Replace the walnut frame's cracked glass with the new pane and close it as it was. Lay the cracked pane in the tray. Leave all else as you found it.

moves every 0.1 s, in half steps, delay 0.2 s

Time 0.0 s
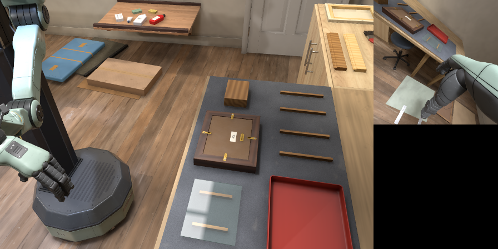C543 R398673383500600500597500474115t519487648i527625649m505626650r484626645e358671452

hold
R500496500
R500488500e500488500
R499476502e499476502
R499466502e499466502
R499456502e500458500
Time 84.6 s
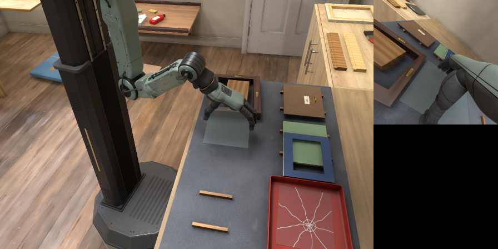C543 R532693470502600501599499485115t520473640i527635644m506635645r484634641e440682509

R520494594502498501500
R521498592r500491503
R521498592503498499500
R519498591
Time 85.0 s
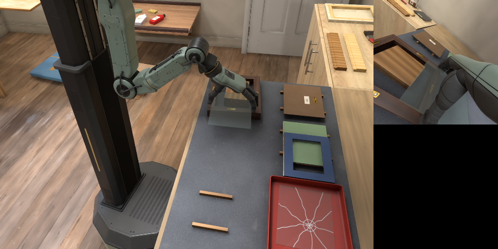C543 R537692491501600501599499486115t520473640i527635644m506635645r484634642e436682509

R519498591501498498500
R522500595500496500500
R520502585
R514506563t496516505r501490503
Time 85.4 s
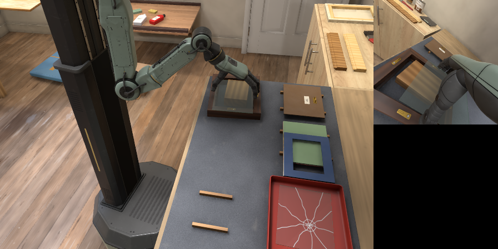C543 R541692512502600501599499487115t520473640i527635644m506634645r483634642e438682507

R507506538
R503502514
hold
hold
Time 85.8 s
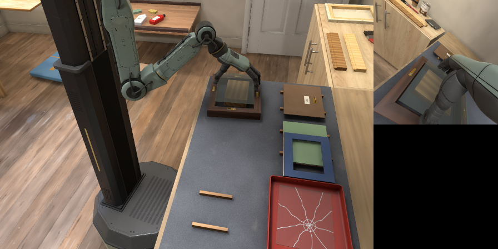C543 R543693522501600501599499488115t520473640i527635644m506634645r484633642e440682507

Rt496515505i500484505m500491502r500491503
hold
hold
R501504498t496515504i500486504m500492501
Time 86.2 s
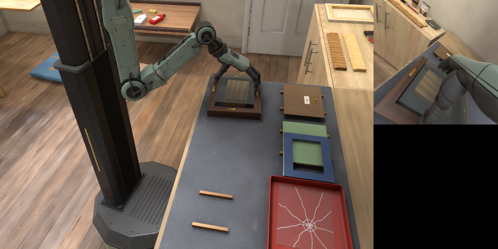C543 R543693521501600502599499488115t519472640i527634644m505634646r483633643e440682507

R502510496
R501512498t497514504m500493501
R500512500t497514504i500485505m501492501r501490503
Rt496516505i500484506m501491502
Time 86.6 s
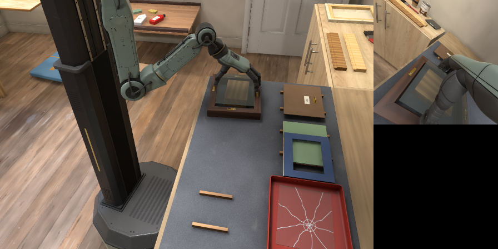C543 R544695521501600502599499488115t520473640i527635643m505634645r483633643e439682506

hold
hold
Rt496515504
Rt502511504i500489503m500494501r500493502
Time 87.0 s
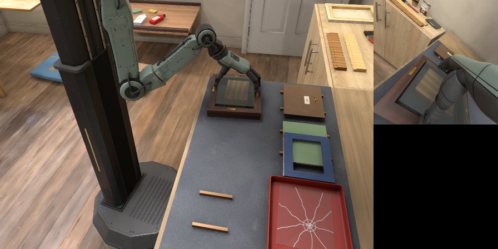C543 R544695521502600502599499488115t520473640i527635644m506634646r484633643e439682506

Rt498504501i500496501m500498500r500498501
Rt499500500i500501500m500501500r500501500
Rt498499499r500501499
R500502500501500498500i500499500m500500499
Rt499498499i500499500m500500499r500500499
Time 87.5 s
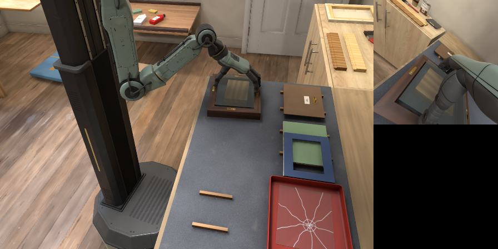C543 R544695521501600502599499488115t521472640i527638643m506636645r483635642e439682506

Rt500497497i500503497m500503497r500503498
Rt498495496i500508494m500507494r500507495
R500500500t500498497i500506495m500506495r500508494
Rt500501501i500503498m500503498
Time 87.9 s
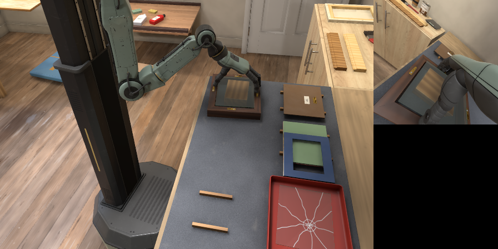C543 R544696521502600502599498488115t520469637i527638642m506638643r483637640e438682506

Rt501504502
Ri500499500
Ri500499500r501500500
hold
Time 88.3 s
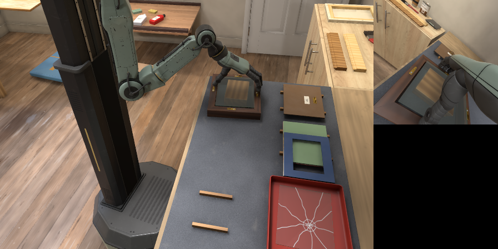C543 R543696521502600502599498488115t520470638i527643638m506642639r483644635e438682506

Rr500499500
R500496500
R500480500
R500464500
R500456500
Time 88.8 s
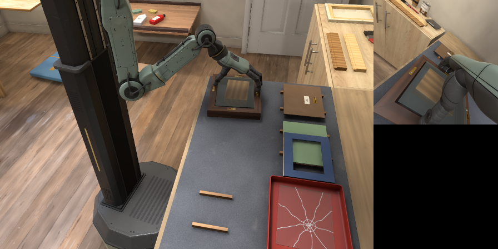C543 R543694521502600502599498488115t520470638i527642638m506642639r484642635e439682506

R500458500
R500474500
hold
hold
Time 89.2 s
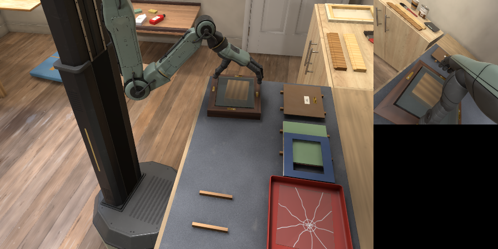C543 R543686521502600502599498488115t520470637i527642638m506642639r484643635e445682507

hold
Ri500499501m500499500
Rt500503503i498496504m499480503r500490503
Rt501508506i495490507m500437492r500450503
Rt498514508i493486508m502422467r501416475
Rt500513507i495487506m503441451r502425447
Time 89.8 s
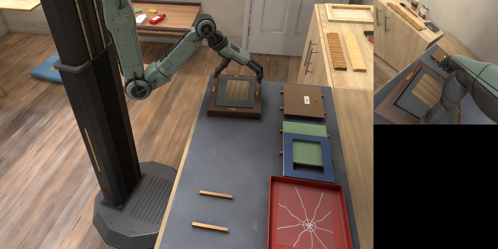C543 R543686521502600502599498488115t520472639i526640641m505627642r484634638e445682507

Rt501509504m503474461r500464449
Rt501504502m501493482r501491472
Rm500498494r502499492
Rr501499495
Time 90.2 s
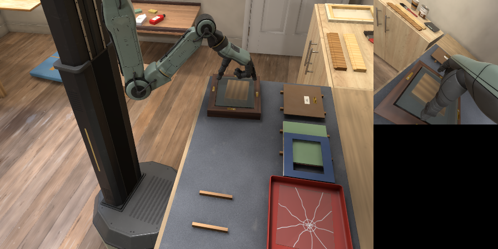C543 R543686521502600502599498488083t520487647i520625648m508553591r486549585e445682507

R501500503t500506502i500492502
R505504518t500510501i500489502
R509510539498502499500t500512501i500488501
R513516560496504498500t500511500i500489500
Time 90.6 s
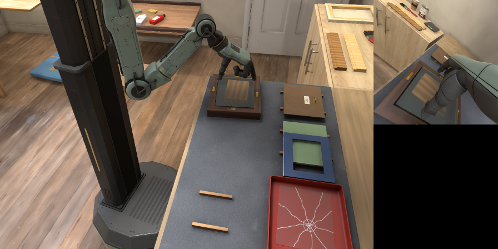C543 R544686522502600502599498488077t520490648i520620649m508552589r487548580e445682508

R516518573496504498500t499510500i499490500
R516516568498504499500t499510500i499490497
R512514553498504499500t500509497i500490491
R507510529t500510490i501490486
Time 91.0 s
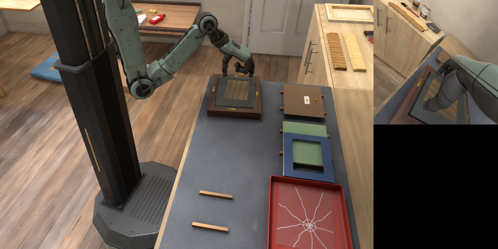C543 R547689535503600500599497486055t519505649i519605650m508552589r487548580e449682510

R502506510t501510485i502491484
R501504498t502509483i501497492
R499504497t502505490i501497496
R500504500t501502497i500500499
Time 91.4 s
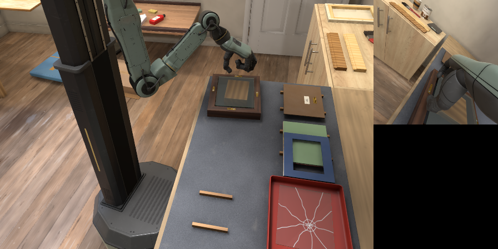C543 R548691541503600499599497484033t520519636i521590633m508552589r487548580e451682511

R500506500t500504500i501495499m500500499r500500499
R500506500t500499500i500500499m500500501r500500501
R500504500t499500500m500500501r500500501
R500504500t500500499i500501500
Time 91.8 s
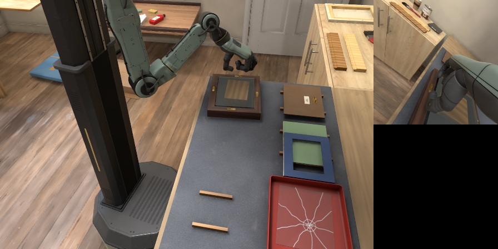C543 R548693540503600499599497484027t522524630i522587631m508552589r487548579e450682510

R500506500i500499500
Rt501501499r500500499
R500504500
R500506500
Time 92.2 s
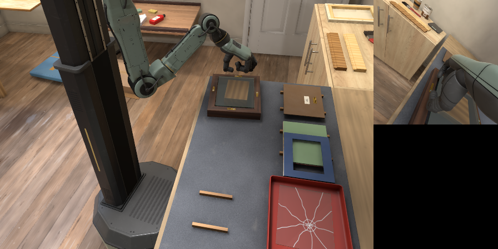C543 R548694540503600499599497484027t521524629i522588631m508552590r487548580e449682510

R499506497
R499504497
R500504500
R500506500
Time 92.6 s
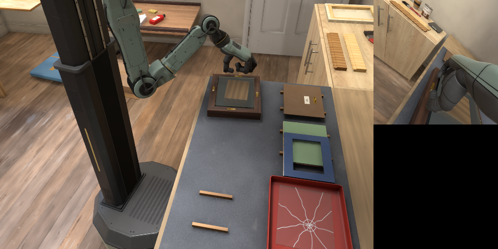C543 R548695540503600499599497484027t522525629i522588630m508552590r487548579e448682510

R500506500
hold
hold
hold
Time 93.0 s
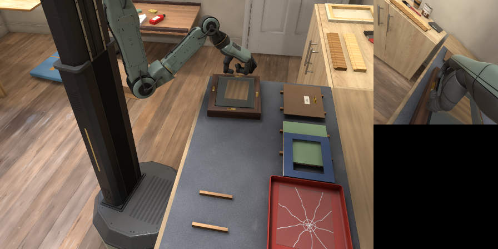C543 R548696540503600499599497484027t522525629i522588630m508552590r487548579e448682510

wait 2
R497510501
R497518503
R499516502
R500512500500498500500
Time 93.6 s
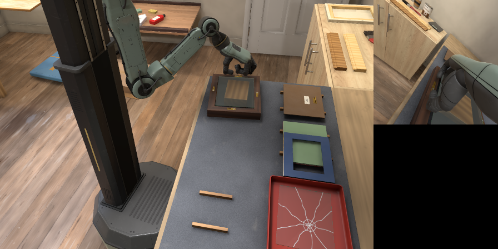C543 R548698541503600499599497484027t522525629i522588630m508552590r487548579e447682509

hold
hold
Rt500502500i500498500
Rt500505500i501495500
hold
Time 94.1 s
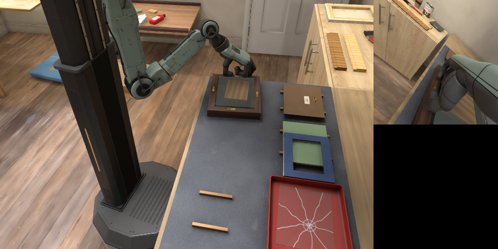C543 R548699541503600499599497485026t522525629i522587630m508552590r487548579e446682509

Rt500504500i500495500
Ri500495500
Rt500502500i500495500
Rt500502500i500495500
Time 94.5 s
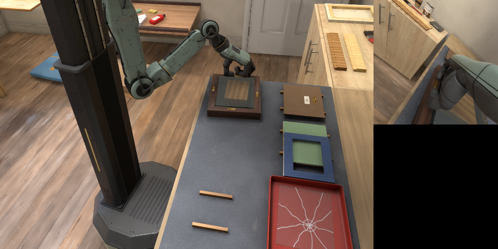C543 R548699541503600499599497485018t522530628i523581630m508552590r487548579e446682509

Rt500503500i500495500
Rt500504500i500501500
Rt500499500i500499500
Rt501504498i501495498m500500498r500500499
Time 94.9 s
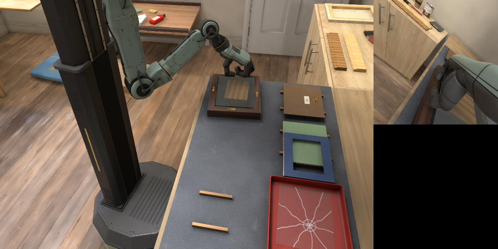C543 R548699541503600499599497485014t522533629i523579630m508552590r487548579e446682509

Rt501508497i502489496m500499496r500500496
Rt501513495i502487494
Rm500500496r500500496
Rt501513495i502486494m500500496r500500497
Rm500500496r500500497
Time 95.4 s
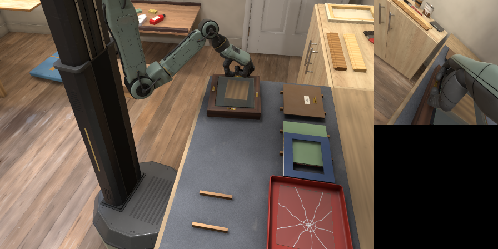C543 R548699541503600499599497485013t522533629i523578631m508552585r487549575e446682509

Rm500500496r500501497
hold
R503498499503502499500m500500496r500501497
R503496499
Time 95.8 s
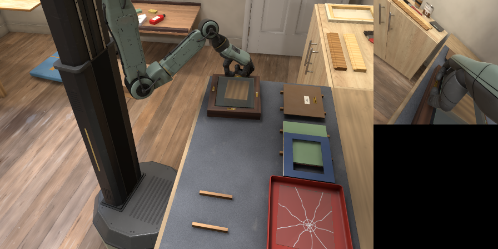C543 R548699541503600499599497485013t522533629i523578631m508552580r487549571e446682509

R501494498503500499500t501511495i502487494m500501497r500501497
Rt501507497i502491496
R500498500t500505498i501493497m500501498r500501498
Rm500501499r500501499
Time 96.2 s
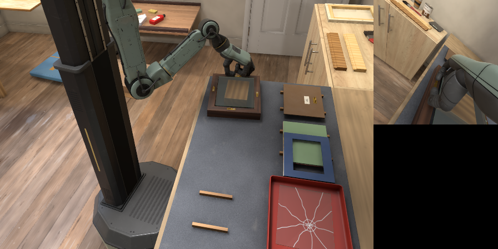C543 R548698540503600501599497484014t522533629i523578631m508553577r487550568e446682509

Rt500506497
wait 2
R500498500
R503498499500502500500
R503494499503502499500
R501490498504500500500
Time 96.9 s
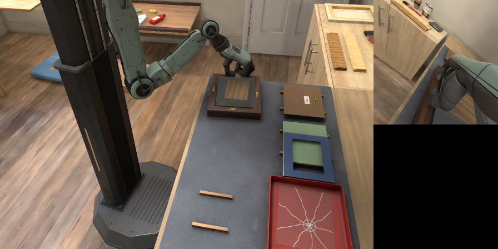C543 R548698540503600501599497484014t522533629i523578631m508554576r487551567e446682509

R499488497504500500500
R499486497505500498500
R498484495507500499500
R498482495509500500500
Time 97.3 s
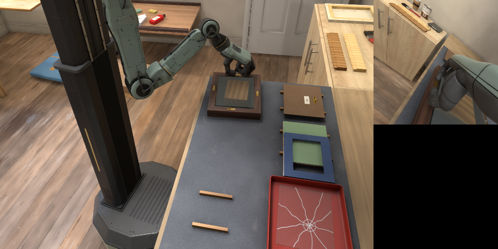C543 R548696540504600505599497484014t522533629i523578631m508554576r487551567e446682509

R500488496
hold
hold
hold
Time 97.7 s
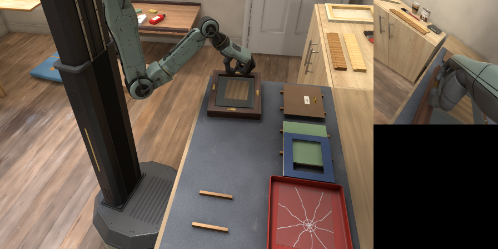C543 R548694539505600509599497483014t522533629i523578631m508554576r487551567e446682508

hold
R498484495507500499500
R497468488514500497500
R496464479517500496500
R495470472516500498500
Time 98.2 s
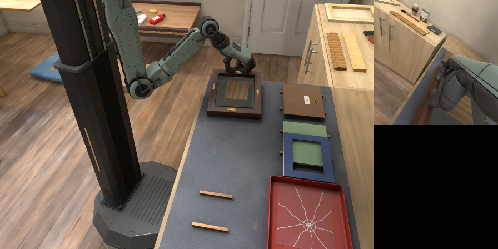C543 R548690538506599514599497483014t522533629i523578631m508554576r487551567e446682508

R491482461509500500500i502492496
R489494450503500499500i501493497
R488500447t500504499i500496499
R488500447t499497502i499502503m500499514r500497513
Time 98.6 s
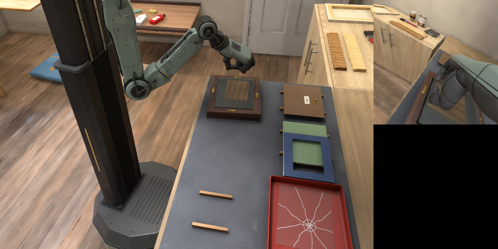C543 R546686530507597522599497483005t523538627i525570628m508554576r487551567e443682507

R488500447t500500502i500500503
R488500447t500502502i500498502
R492500464i500495501
Rt500505500i501495500
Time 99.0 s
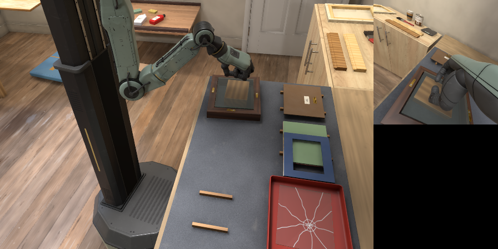C543 R544686519507597522599497483003t522539629i524570631m508553589r487548579e439682507

R498500499t500505500i501495500
Rt500504500i501496499
R500498500t500499500i499505500
R500488500t500495500i499510500
